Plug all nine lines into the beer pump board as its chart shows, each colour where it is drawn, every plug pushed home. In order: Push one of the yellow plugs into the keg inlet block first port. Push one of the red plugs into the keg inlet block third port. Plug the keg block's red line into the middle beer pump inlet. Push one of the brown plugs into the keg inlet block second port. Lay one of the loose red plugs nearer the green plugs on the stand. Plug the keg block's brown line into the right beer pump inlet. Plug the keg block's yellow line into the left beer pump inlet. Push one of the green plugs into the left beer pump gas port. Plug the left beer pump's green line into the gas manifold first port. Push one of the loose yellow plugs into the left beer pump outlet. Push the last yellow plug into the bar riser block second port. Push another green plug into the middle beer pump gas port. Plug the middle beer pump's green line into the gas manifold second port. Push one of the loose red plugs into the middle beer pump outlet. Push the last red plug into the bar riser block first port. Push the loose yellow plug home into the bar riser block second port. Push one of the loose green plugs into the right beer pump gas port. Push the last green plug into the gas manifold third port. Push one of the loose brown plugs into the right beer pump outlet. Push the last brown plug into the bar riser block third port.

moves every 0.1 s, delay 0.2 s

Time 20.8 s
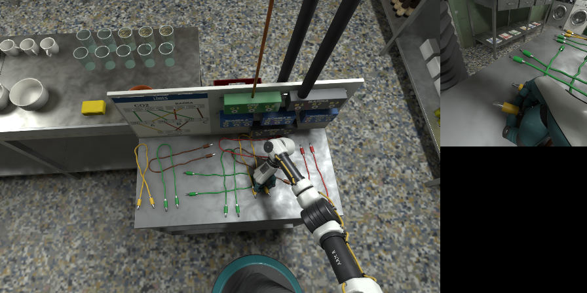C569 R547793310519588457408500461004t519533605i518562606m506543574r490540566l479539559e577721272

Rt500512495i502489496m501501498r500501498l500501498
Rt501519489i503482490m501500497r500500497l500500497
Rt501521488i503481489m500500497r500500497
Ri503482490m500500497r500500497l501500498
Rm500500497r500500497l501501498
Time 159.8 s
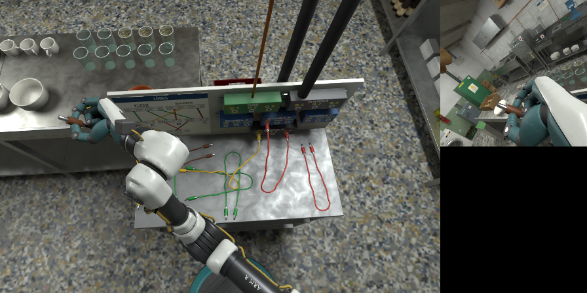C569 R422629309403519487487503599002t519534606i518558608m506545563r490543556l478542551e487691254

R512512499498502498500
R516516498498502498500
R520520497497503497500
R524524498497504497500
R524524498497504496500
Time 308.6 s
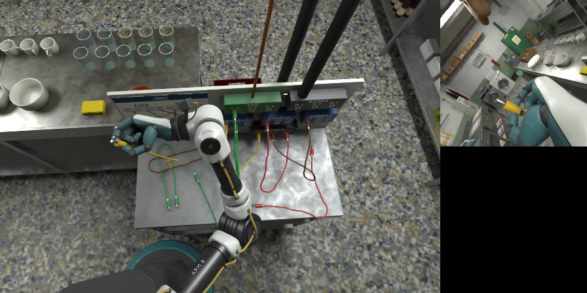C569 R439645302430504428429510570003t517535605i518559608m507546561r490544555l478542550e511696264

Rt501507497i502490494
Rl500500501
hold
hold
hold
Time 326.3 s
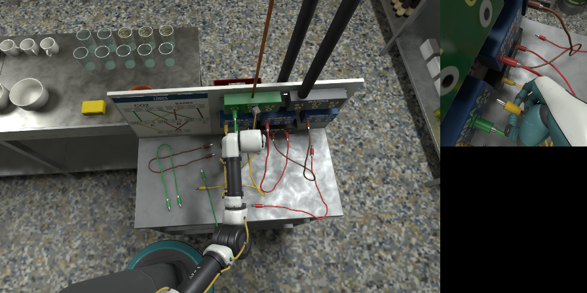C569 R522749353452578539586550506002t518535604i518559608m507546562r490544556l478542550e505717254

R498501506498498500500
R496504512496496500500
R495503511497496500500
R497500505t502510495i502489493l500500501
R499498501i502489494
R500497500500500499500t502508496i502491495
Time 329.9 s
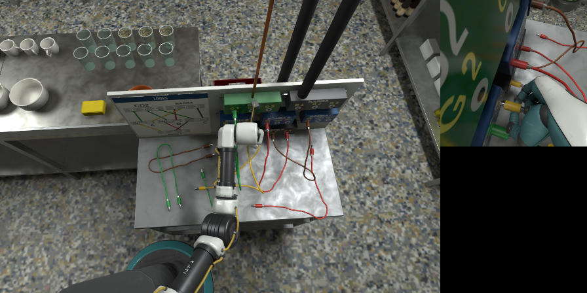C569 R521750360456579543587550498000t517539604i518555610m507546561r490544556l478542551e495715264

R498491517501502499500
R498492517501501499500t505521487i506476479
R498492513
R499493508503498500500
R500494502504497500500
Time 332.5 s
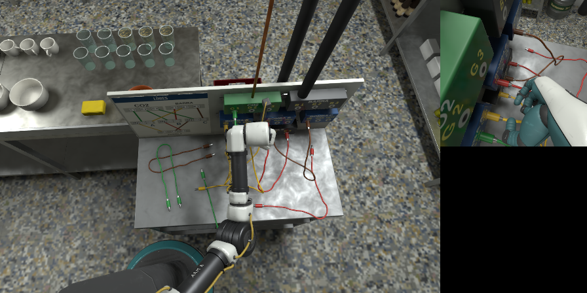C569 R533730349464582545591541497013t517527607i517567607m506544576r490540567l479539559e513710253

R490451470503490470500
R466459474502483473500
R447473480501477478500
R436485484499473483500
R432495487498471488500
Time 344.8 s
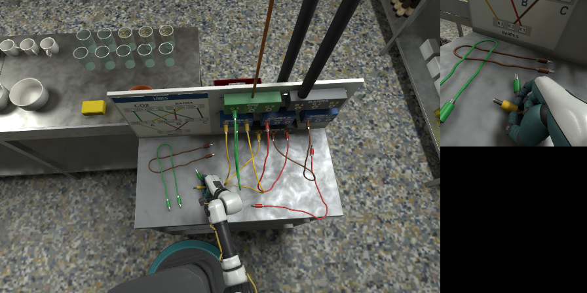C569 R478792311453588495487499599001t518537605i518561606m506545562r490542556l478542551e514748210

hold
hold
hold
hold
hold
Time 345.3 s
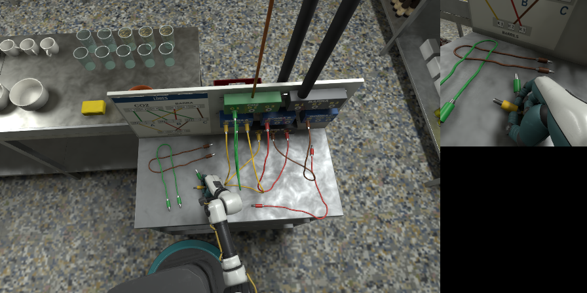C569 R478792311453588495487499599001t518537605i518561606m506545562r490542556l478542551e514748210

hold
hold
hold
hold
hold
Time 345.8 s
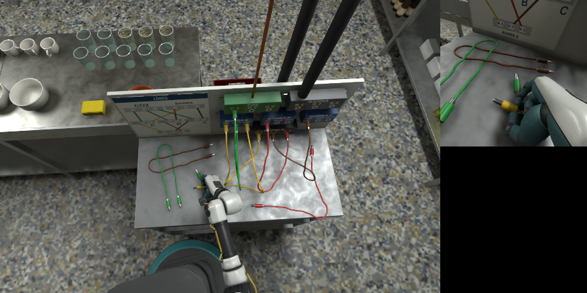C569 R478792311453588495487499599001t518537605i518561606m506545562r490542556l478542551e514748210

hold
hold
hold
hold
hold
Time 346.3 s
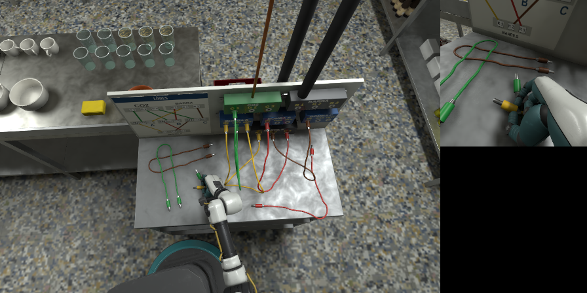C569 R478792311453588495487499599001t518537605i518561606m506545562r490542556l478542551e514748210

hold
hold
hold
hold
hold
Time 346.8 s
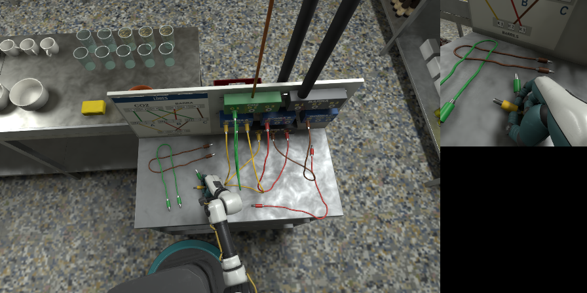C569 R478792311453588495487499599001t518537605i518561606m506545562r490542556l478542551e514748210

hold
hold
hold
hold
hold
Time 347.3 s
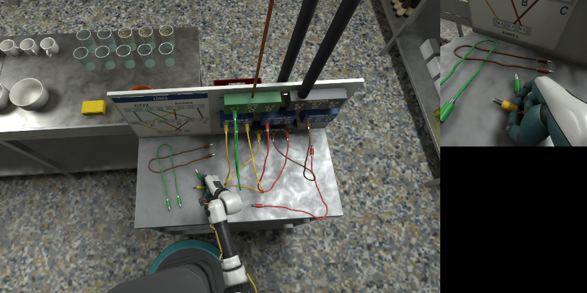C569 R478792311453588495487499599001t518537605i518561606m506545562r490542556l478542551e514748210

hold
hold
hold
hold
hold
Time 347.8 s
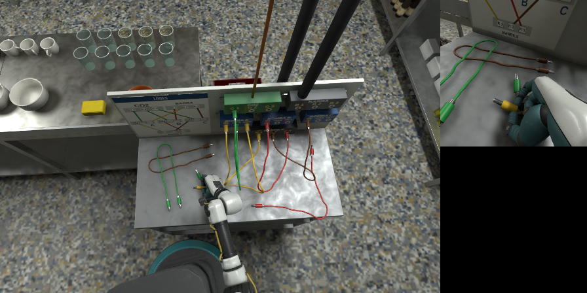C569 R478792311453588495487499599001t518537605i518561606m506545562r490542556l478542551e514748210

hold
hold
hold
hold
hold
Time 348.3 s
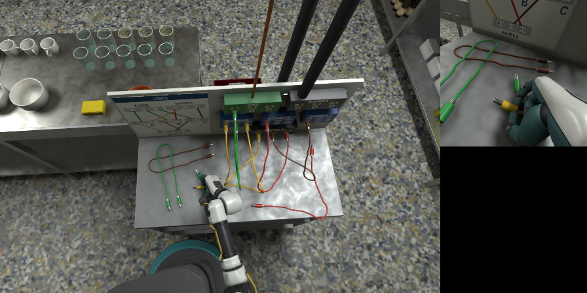C569 R478792311453588495487499599001t518537605i518561606m506545562r490542556l478542551e514748210

hold
hold
hold
hold
hold
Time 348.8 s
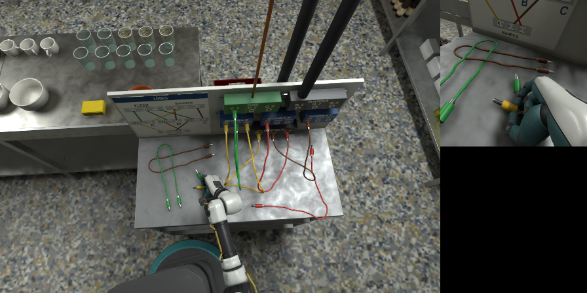C569 R478792311453588495487499599001t518537605i518561606m506545562r490542556l478542551e514748210

hold
hold
hold
hold
hold
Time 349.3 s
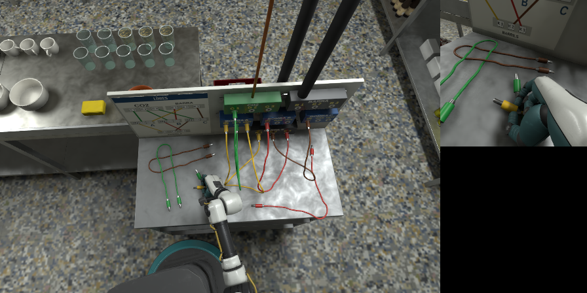C569 R478792311453588495487499599001t518537605i518561606m506545562r490542556l478542551e514748210

hold
R500499499
R500492499
R499482499
R499475499
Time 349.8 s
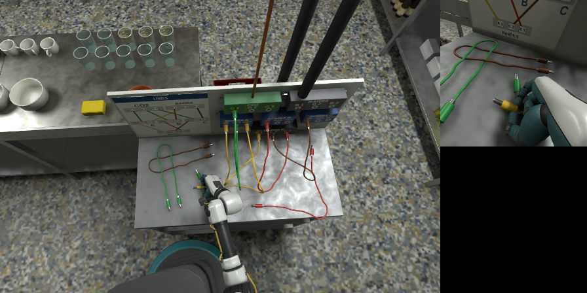C569 R478792311453588494486499599001t518537605i518562607m506545562r490542556l478542551e514748210

R499480499
R499490499
R499497500500500500500
hold
hold
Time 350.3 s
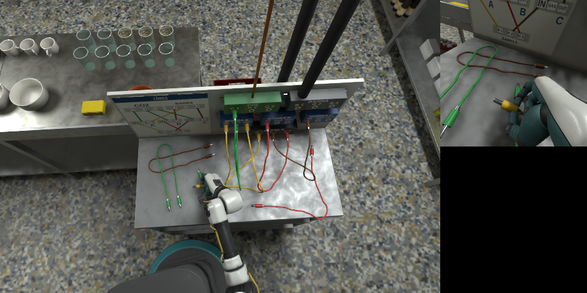C569 R478785310454588493487500599001t518537605i518561607m506545562r490542556l478542551e515748210

hold
hold
hold
hold
hold
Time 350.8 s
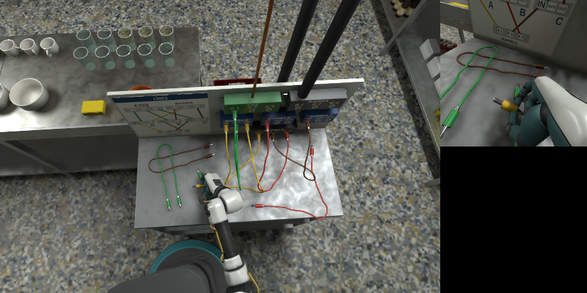C569 R478785310453588494487500599001t518537605i518561607m506545562r490542556l478542551e515748210

hold
hold
hold
hold
hold
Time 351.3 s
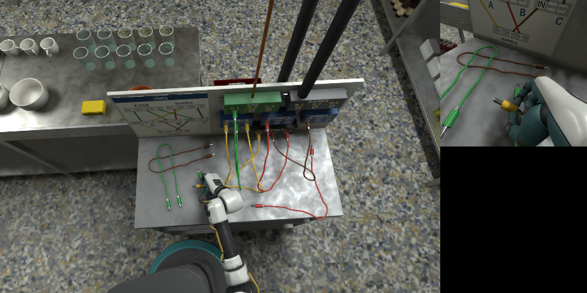C569 R478785310453588494487500599001t518537605i518561607m506545562r490542556l478542551e515748210

hold
hold
hold
hold
hold
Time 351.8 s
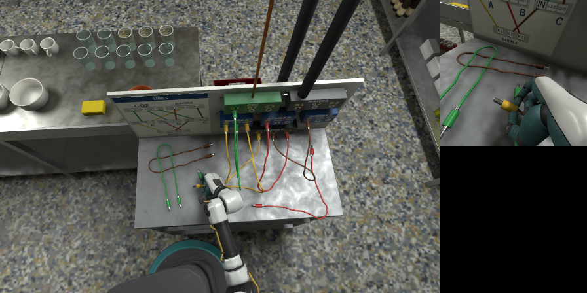C569 R478785310453588494487500599001t518537605i518561607m506545562r490542556l478542551e515748210

hold
R506497485499502499500
R515496470497505499500
R526497453494509498500
R532498446492511497500
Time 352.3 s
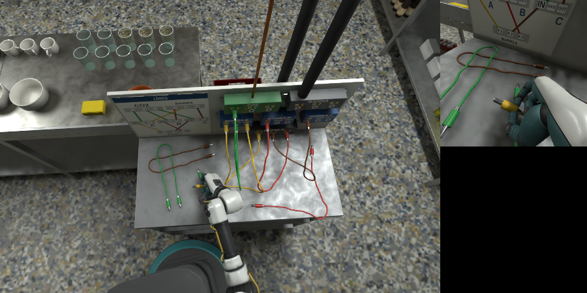C569 R479784307454589493488501599001t518537605i518561607m506545562r490542556l478542551e519747205

R535498441491513496500
R537495441491515494500
R541487444492517490500
R542477454495517485500
R541467478501514480500
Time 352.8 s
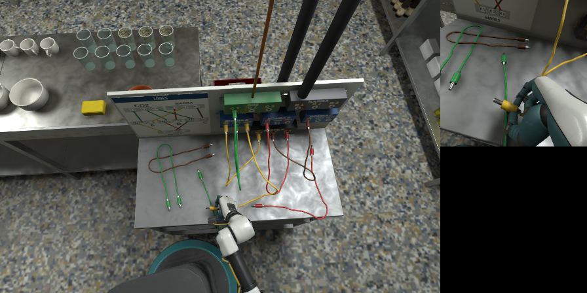C569 R497783281458591491510514598001t518537605i518561607m506545562r490542556l478542551e541732182

R539461503508511476500
R538457523512508473500
R536455532514508473500
R535452536515508473500
R535449536516510473500
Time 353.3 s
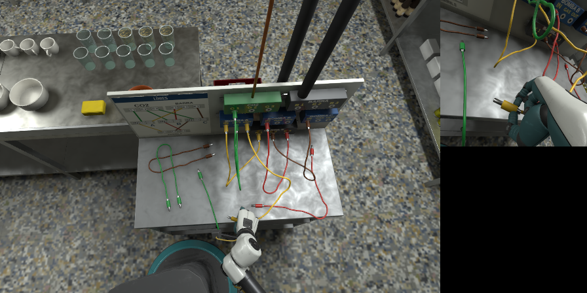C569 R518766277492599506533497594001t518537605i518561607m506545562r490542556l478542551e554720182

R535446533515512474500
R534444529515514476500
R534441526514517477500
R534439522514519479500
R533438517513522481500
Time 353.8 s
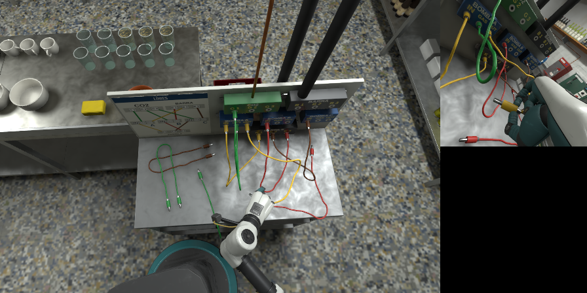C569 R538738294538588529542456580001t518537605i518561607m506545562r490542556l478542551e553727196

R533437514512524483500
R535439516510526488500
R538444522508525493500
R542461536503520502500
R545482548499513510500
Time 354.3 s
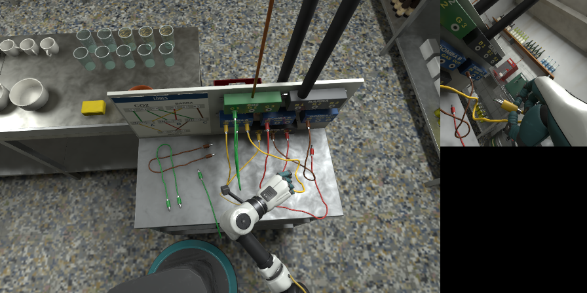C569 R555712301565572525553434554001t518537605i518561607m506545562r490542556l478542551e552727220

R545504552497508519500
R542518548497505525500
R535524539501507528500
R528522532505510528500
R520518530510512527500
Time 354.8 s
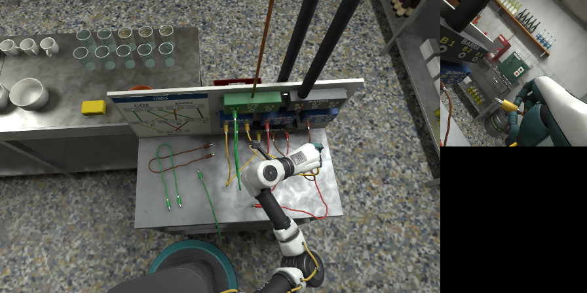C569 R575711322548587512576452544001t519537605i518561607m506545562r490542556l478542551e558713238

R516512530513512525500
R512507531516512522500
R510503531517512520500
R507502531517511517500
R506501531515510514500
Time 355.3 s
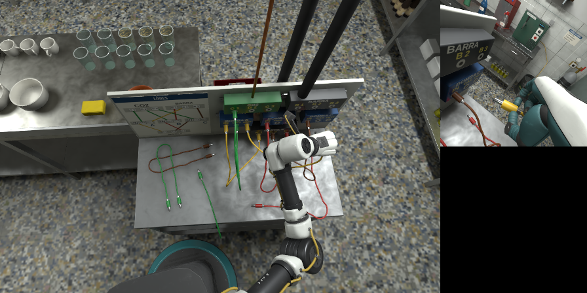C569 R583719337512596524596483520001t519537605i518561607m506545562r490542556l478542551e554711248

R502503531511507510500
R498504529508504507500
R496503519
R497500508
hold
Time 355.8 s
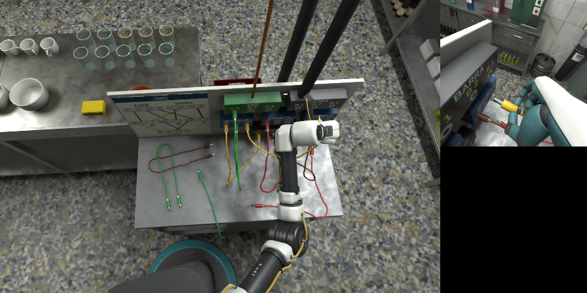C569 R584721353497591541600500506001t519537605i518561607m506545562r490542556l478542551e544711259

hold
hold
hold
R499497498
hold
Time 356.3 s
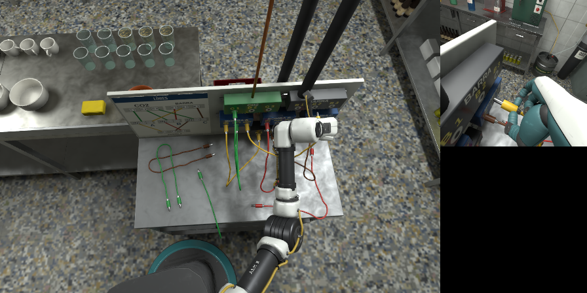C569 R584721354498591542600500506001t519537605i518561607m506545562r490542556l478542551e544711260

R500497497
hold
hold
hold
hold
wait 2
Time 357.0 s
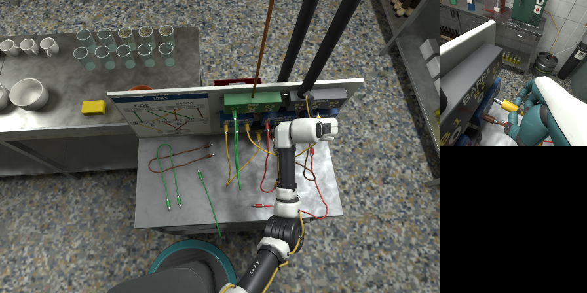C569 R584721354498591542600500506001t519537605i518561607m506545562r490542556l478542551e544711259

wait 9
Rt501520487i504479487r500501500
hold
hold
hold
hold
hold
hold
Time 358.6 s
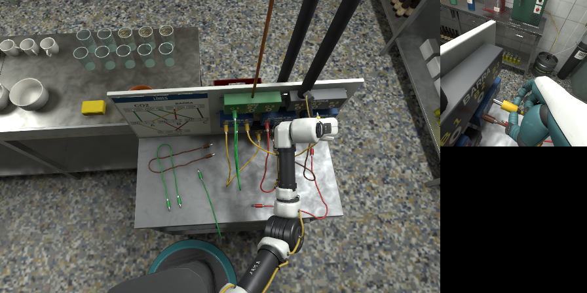C569 R584721354498591542600500506001t518537605i519561607m506545562r490543556l478542551e544711259

hold
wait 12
Rt503520487
hold
hold
hold
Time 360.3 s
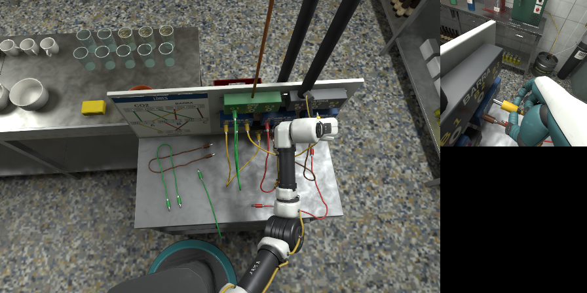C569 R584721354498591542600500506001t518537605i519561607m506545562r490543556l478542551e544711259

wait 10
R499498500
R498499508497501500500
R496500515495502500500
R494499514496501500500
R495499507
R498498501t504520487
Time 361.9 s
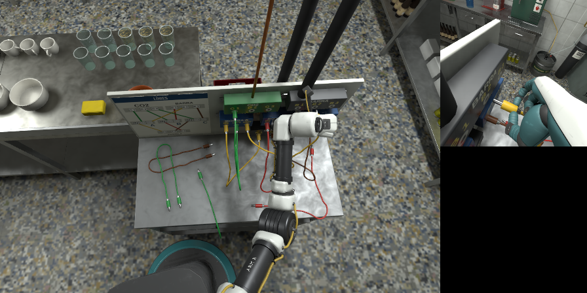C569 R583721359498593537600501505001t518537605i519561607m506545562r490543556l478542551e537708267

R500497500
R500497502
R499497504
hold
hold
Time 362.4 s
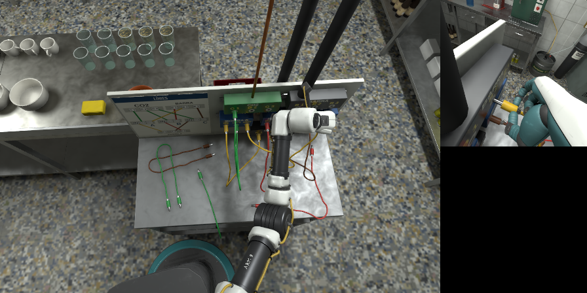C569 R584721359498593537600500505001t518537605i519561607m506545562r490543556l478542551e535707268

hold
hold
R498499499
R498498495
R499498494
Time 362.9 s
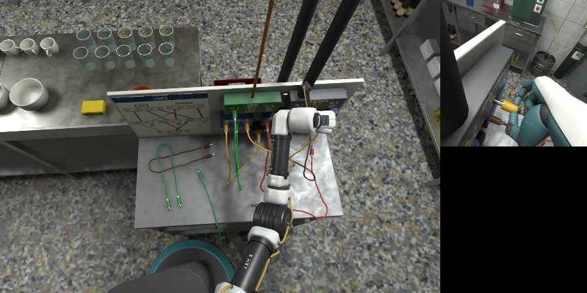C569 R583721359498593538600500505001t518537605i519561607m506545562r490543556l478542551e536707268

R499498494
R499498495
hold
hold
hold
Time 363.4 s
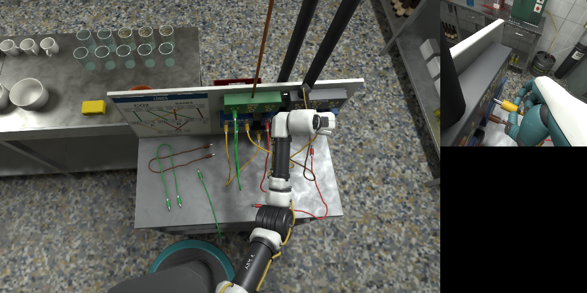C569 R583721358498593538600500505001t518537605i519561607m506545562r490543556l478542551e537708266

hold
R497496499
R496494500
hold
R498496500
R499498500
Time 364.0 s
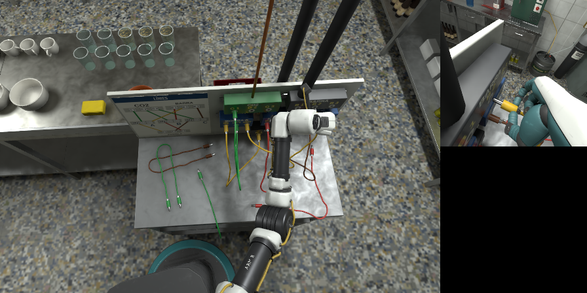C569 R583720358498593538600500505001t518537605i519561607m506545562r490543556l478542551e537708267

R499498501
R499498502
R499497503
R499497502
hold
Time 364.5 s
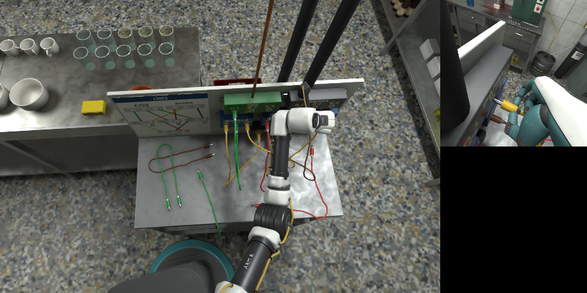C569 R583720359498593537600500505001t518537605i519561607m506545562r490543556l478542551e535707268

hold
hold
hold
hold
hold
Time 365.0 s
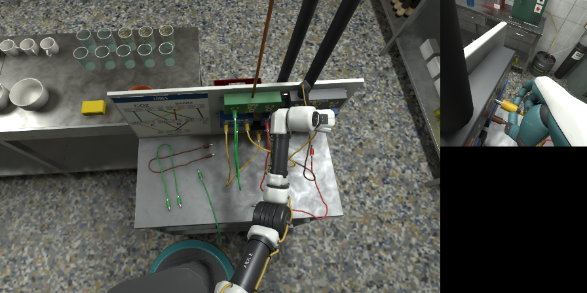C569 R583720360498593537600500505001t519537605i519561607m506545562r490543556l478542551e535707269

R500496500502499500500
R501495501505498500500
R500495503507497500500
R499496504507497500500
R498496506505499500500
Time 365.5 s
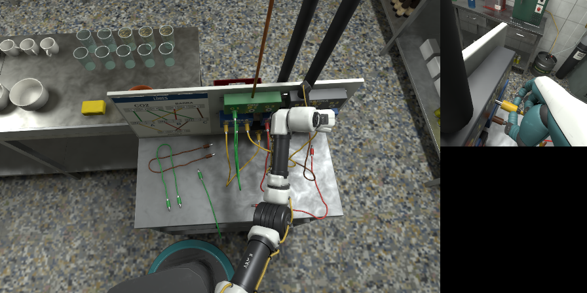C569 R583720361497591541600500506001t518537605i519561608m506545562r490543556l478542551e537708267

R496497509502501500500
R495497512501503500500t506520487i504479486
R495497512500504500500
R495496513501503500500
R495497514500502500500
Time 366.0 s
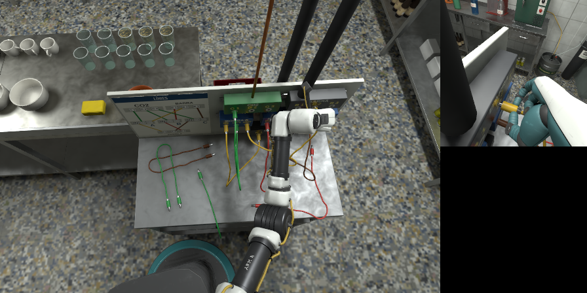C569 R583719363498589545600500505001t517537605i518561608m506545562r490543556l478542551e534707269

R495498514t503520487
hold
R496498504501498500500
R497498497501496500500
R498499496
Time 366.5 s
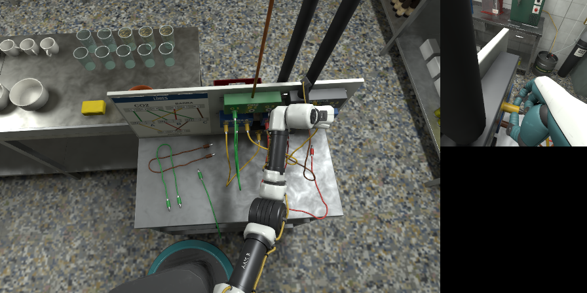C569 R583719365499589545600500502001t516537605i518562608m506545562r490543556l478542551e532705272

R497498496
R497498497500499500500
hold
R497498498
hold
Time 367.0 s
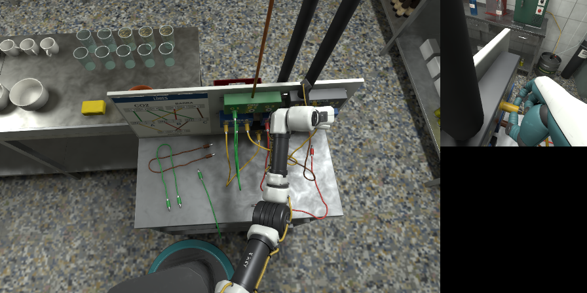C569 R583719365497589546600500505001t518537605i518562608m506545562r490543556l478542551e535707269

hold
Rt501511494i502488494
Rt499500500i500499500
Rt500498500i500502500
Rt500495501i499504500
Rt500493501i499504499m500499503r500499502l500499501
